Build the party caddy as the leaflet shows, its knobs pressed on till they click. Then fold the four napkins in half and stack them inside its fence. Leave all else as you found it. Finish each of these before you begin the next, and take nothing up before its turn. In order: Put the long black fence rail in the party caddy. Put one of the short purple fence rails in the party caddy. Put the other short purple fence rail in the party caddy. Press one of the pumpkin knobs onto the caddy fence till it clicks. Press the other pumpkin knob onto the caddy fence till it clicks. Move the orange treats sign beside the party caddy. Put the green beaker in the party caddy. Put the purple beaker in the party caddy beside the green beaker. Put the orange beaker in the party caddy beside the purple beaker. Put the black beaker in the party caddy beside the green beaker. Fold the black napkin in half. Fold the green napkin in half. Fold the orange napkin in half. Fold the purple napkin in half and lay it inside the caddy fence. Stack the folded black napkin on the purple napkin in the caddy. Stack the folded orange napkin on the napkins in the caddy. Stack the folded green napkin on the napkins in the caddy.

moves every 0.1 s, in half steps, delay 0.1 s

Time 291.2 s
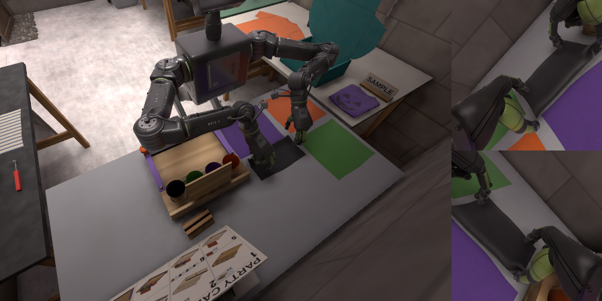C556 R536667360498600504571504430067t515506625i524588626m506588625r490540567l479539560e444621353 L573668389498600503470496595066t515494624i524413626m506412625r490460566l479461560e615627470

R571474515495498498500t500503500i500499500m500498500r500500499e572482508 L573476510496498497500t500495500i499502500m500503500r500500499l500500499
R576480517495498498500t500508500i500497500m500496499r500500497l500500498e576480512 L581480512496498497500t500501500i499500500m500501500r500501500l500500499
R581486517t500501500i500499500m500498500r500500499l499500500 L583484513496498497500t500494500i500504500m500503500r500500499
R583490516496500497500t500506500i500496500m500496500r500500499l500500499 L584490510t500501500i501501500m500501500r500500501l500500501e503498546
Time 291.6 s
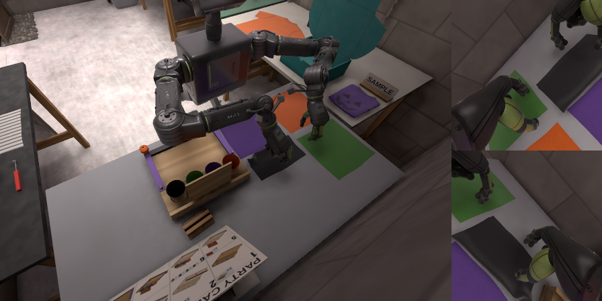C556 R552662363499600501572502431057t515512625i524584626m506584625r490540565l479539559e459617355 L589664391499600501469499595061t515491624i523415626m506415625r490460566l479461559e617626480

R584496515t500497500i500501500m500501500r500500501l500500501 L583496509e502498542
R583502513i500501500r500500501 L583500509t500502500i500499500e501502533
R585506512 L582504507e502506526
R585506512 L584506506e502504521
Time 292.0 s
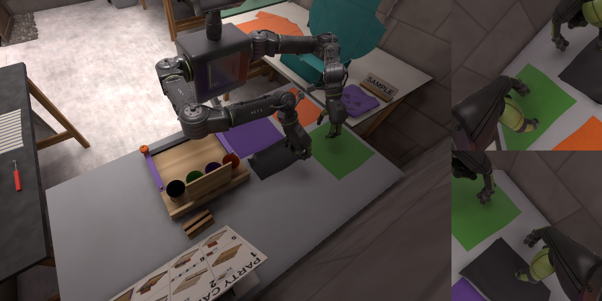C556 R571662366499600500572501431058t515511625i524584626m506584625r490540566l478539559e477617361 L608664393500600501469499595060t515491624i524416626m506416625r490460566l479461560e617626489

R583506513 L584506506e500504513
R577506510 L581506508e501502511
R570510509 L571508506497500499500
R558514508 L560512503
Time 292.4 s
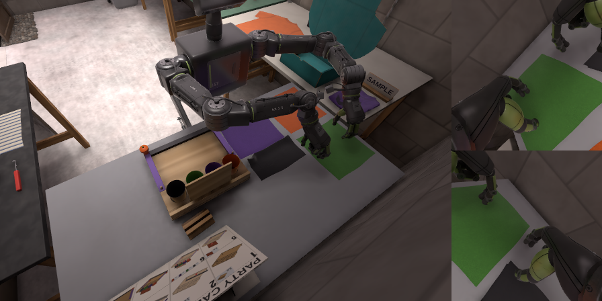C556 R589664369499600501572501431059t515510625i524584626m506584625r490540566l478539559e494618371 L626666394500600500469499595060t515491624i523416626m506416625r490460566l479461560e617626493

R547516507 L547516503
R536516504497500499500 L535516502
R527518504 L526518502
R520518503 L522518502
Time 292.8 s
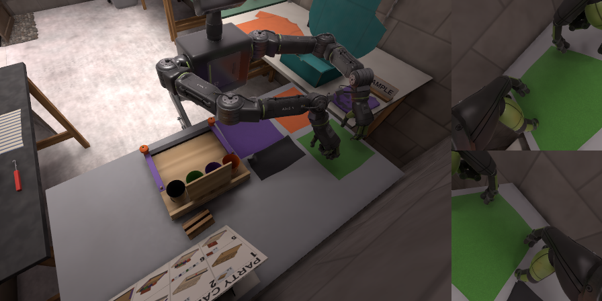C556 R600668370499600500572501431059t515510625i524584626m506584625r490540566l478539559e504622380 L636670395500600500469500595060t515491624i523416626m506416625r490460566l479461560e617628493

R515516503 L517516502
R511512503 L510512502
R505508502 L504506500
L500500500
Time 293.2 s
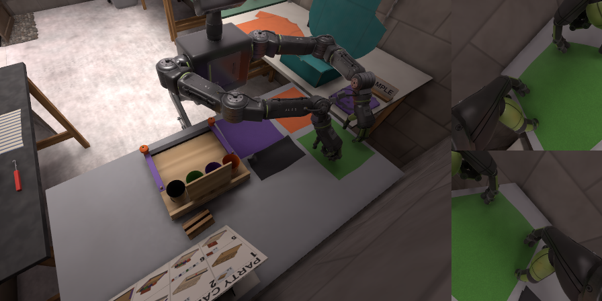C556 R603672371499600500572501431059t515510625i524584626m506584625r490540566l478539559e508624384 L640674395500600500469500595060t515491624i523416626m506416625r490460566l479461560e617629493

L498498501
hold
R498498501
hold
hold
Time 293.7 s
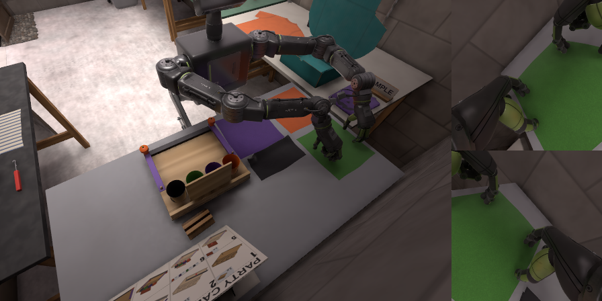C556 R603672370499600500572500431059t515510625i524584626m506584625r490540566l478539559e508625385 L640674395500600500469500595060t515491624i523416626m506416625r490460566l479461560e617629493

hold
hold
R496496500 L496496500
R494496501
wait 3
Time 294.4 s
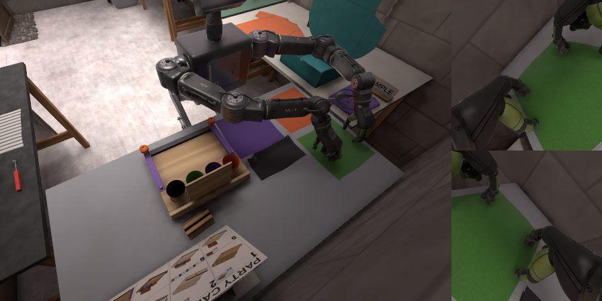C556 R603672370499600500572500431059t515510625i524584626m506584625r490540566l478539559e508625385 L640674395500600500468500595060t515491624i523416626m506416625r490460566l479461560e617629493

R498500501 L497500499
R498506501 L499506498
R497510499 L499510498
R497510499 L498512501
R497508499 L498508501
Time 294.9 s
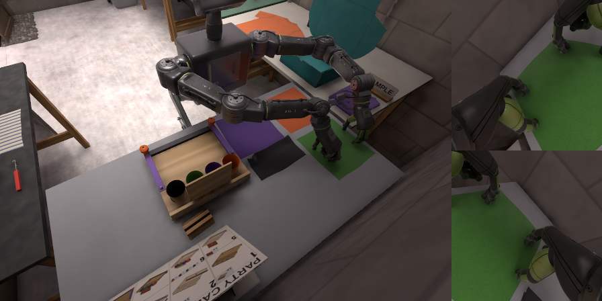C556 R603674370499600500572500431059t515510625i524584626m506584625r490540566l478539559e508625385 L640676394500600500469500595060t515491624i523416626m506416625r490460566l479461560e617630492

R496506502 L498504501
R496504502 L498502501
R498502501
R497504499
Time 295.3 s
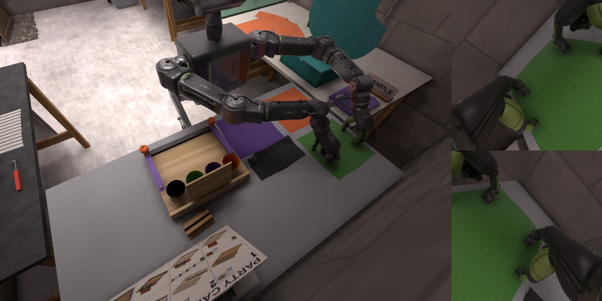C556 R603676370499600500572500431059t515510625i524584626m506584625r490540566l478539559e508626385 L640677394500600499469501595060t515491624i523416626m506416625r490460566l479461560e617631492

L498502501
hold
L498504501
Lm500499500
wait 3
R498502501501500502500 L498504501503500501500
hold
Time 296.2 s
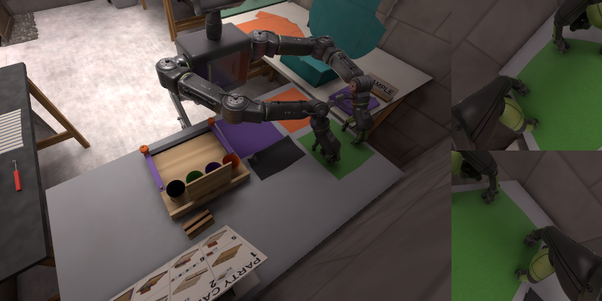C556 R603676370499600500572500431060t515509625i524584626m506584625r490540566l478539559e508627385 L640677394500600499469501595060t515491624i523416626m506416625r490460566l479461560e617631492

hold
Rt500505500i500495500m500495501 Lt500495500i500505500m500504501
R496504502m500495500
Lm500505500
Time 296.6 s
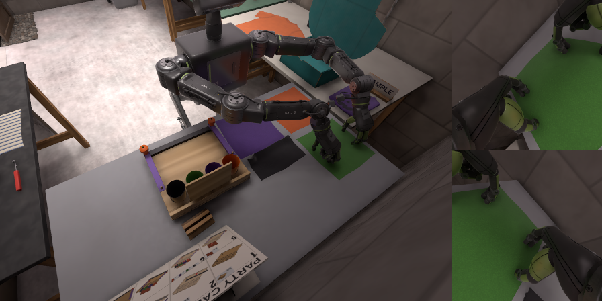C556 R603676370499600500572501431059t515510625i524584626m506584625r490540566l478539559e509627386 L640677394500600500469500595059t515491624i523416625m506416625r490460566l479461560e617631492

R496504502t500504500i500495500m500495500 L496504502t500496500i500505500m500505500
Rm500501500 Lt500496500i500505500m500505500
Rm500502500 Li500505500m500501500
R496502502t500505500i500495500 Lt500496500i500505500
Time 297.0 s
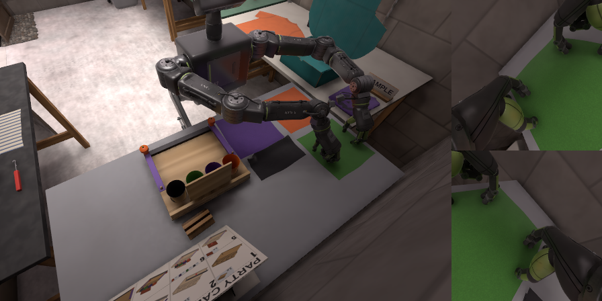C556 R604676370499600500572501431053t515512625i524581626m507580625r490540566l478539559e509627386 L641677394500600500469500595051t515486625i523423626m506418625r490460566l479461560e617631492

Lt500496500i500505500
Li500506500
R496504502t500505500i500494500 Lt500495500
Lt500495500i500502500
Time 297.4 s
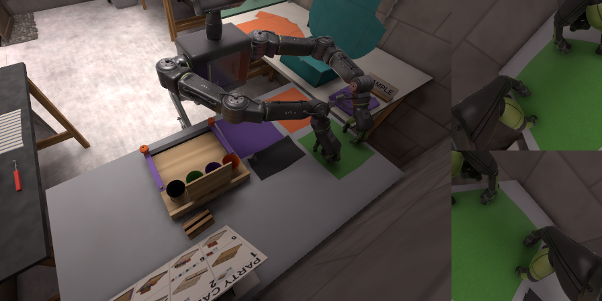C556 R604675370499600500572501431051t515515625i524580626m507582625r490540566l478539559e509627386 L641677394500600500468500595047t515483625i524425626m506418625r490460566l479461560e617631492

Ri500499499 L496504505t500496500i500501499
Rt500505499 Lt500496500
Lt500496500
R496502502 Lt500496500
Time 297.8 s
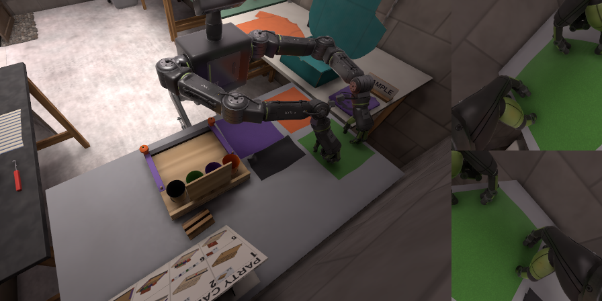C556 R603676370499600500572501431049t515517625i524579625m506583625r490540566l478539559e509627386 L640677394500600500468500595042t515478625i524425625m506418625r490460566l479461560e617631492

Rt500504500 Lt500495500m500501500
L498504501
R498504501t500503500 Lt500494499
R498504501t500501500 Lt500493499
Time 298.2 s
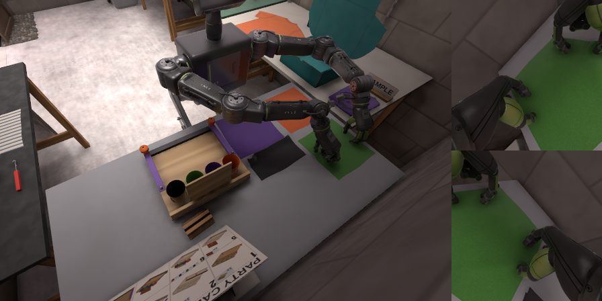C556 R603676370499600500572501431046t515520624i524579625m506583625r490540566l478539559e509627385 L640677395500600500468500595041t515477625i524426625m506417625r490460566l479461560e617631492

Rt500505499i499497500m500497500r500500499l501500499
Rt501510498i499495500m500495499r500500497l501500497 L498502501
Lt500495500i500499500
R496502502i500496500m500494500r500500497l501500497 L498504501
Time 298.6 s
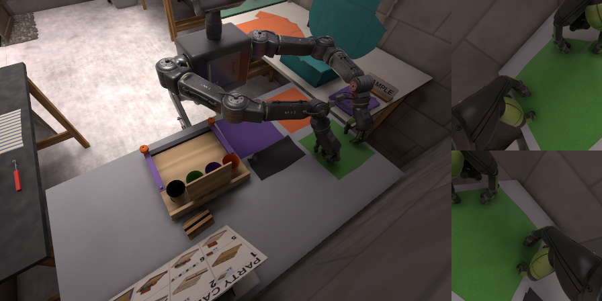C556 R603676370499600500572501431042t515523624i523577625m506583625r490540565l479539558e509627386 L640677394500600500468500595037t515474625i524426625m506417625r490460566l479461560e617631492

Rt500504500i500495500m500496500r500500497l501500498
R496504502t500503500m500497500l501500498 L498504501t501496499i500501500m500502500r500500499l500500499
Rt500503500i500494500m500497500r500500497l500500498 L498502501t501492498i500504500m500504500r500500498l500500498
Rt500503500i500493500m500497500l500500498 Lt501489496i500505499m500505499r500500497l501500497
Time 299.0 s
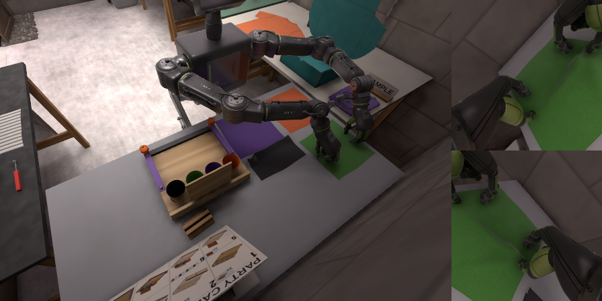C556 R603676370499600500572500431031t516530623i524576625m506576624r490540561l480539555e509627385 L640677394500600501468499595036t515473625i524425625m506418625r490460566l479461560e617631491

Rt500503500r500501497l500500498 Lt501491497m500505499r500500497
R496504505t500503500i499493499m500497500l500501498 Li500503500r500500497l501499497
R496498502500500500500t500503500i499492499m500497500 L498496501500500500500t499505503i500502501m500504501r500500503l500500502
Rr499501499 Lt499505503i500502501m500504501
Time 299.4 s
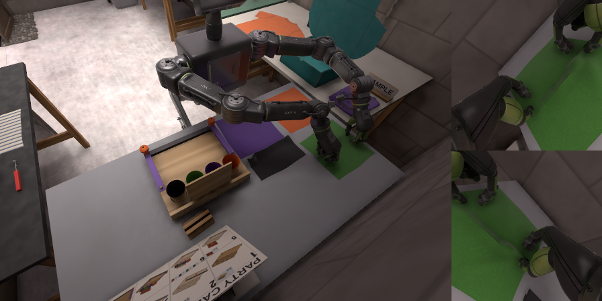C556 R604676370499600500572500431025t516534623i524574626m506573624r491541558l479539552e508627385 L640677394500600500469500595022t516462622i524430624m506420624r490460563l479461557e617631492

Rt499503499i500494499m500497499r499501499l500501499 Li500504500m500504500
Rt499503499i500497500m500497500 L496498502t500498500i500505500m500505500
Rt500503499i500497500r500501499l500501499 Lt500496500i500505500m500505500
R498496501 Li500504500m500505500
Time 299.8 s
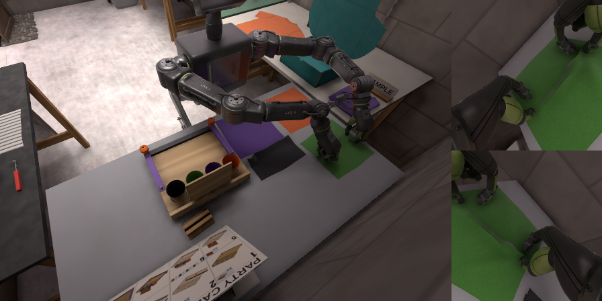C556 R604676370499600500572500431016t516536622i523566624m506570624r490541557l479541551e508627385 L641677394500600500469500595023t515467624i524433625m506424625r490460566l479461559e617631492

Rt500502500i500497500m500498500r500501499l500501500 Lt500499500m500508500
Rt500503499i500497499m500498499r500501499 L498496501t500512500i500494500m500505500
Rt500504499m500497499 L498492501t500513500
Rt499496503i501498501m500497501r500498510l501497509 L497490499
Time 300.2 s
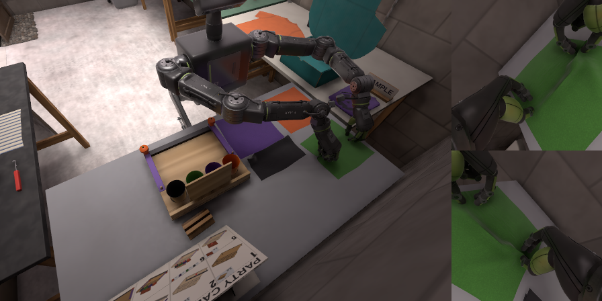C556 R604676370499600500572500431010t516539622i523563625m506567624r490543556l478542551e509627385 L640677394500600500469500595017t515466624i524436625m506432625r490460566l479461559e617631492

Rt499495503i501500501 Lt500504500m500499500
Rt499496502i500499501m500498501
Rt500502500i500496500m500496500 Lm500499500
Rt500503500m500496500 Lm500499500
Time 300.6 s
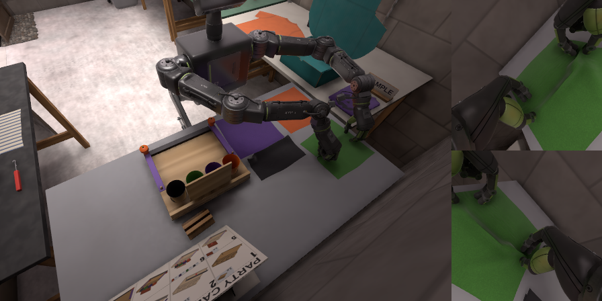C556 R604675370499600500572500431011t515536624i524561625m506564625r490540565l479539559e509627385 L640676394499600500469500595030t515476625i524431625m506431625r490460566l479461559e617630491

Ri500495500m500496500 Lt500512500i500488500m500487500
R496494502t500503500i500495500m500496500 L498496501
R496492502t500503500i500495500m500496500 L498494501i500490500
R497488499t500503500i500495500m500496500 L496490502
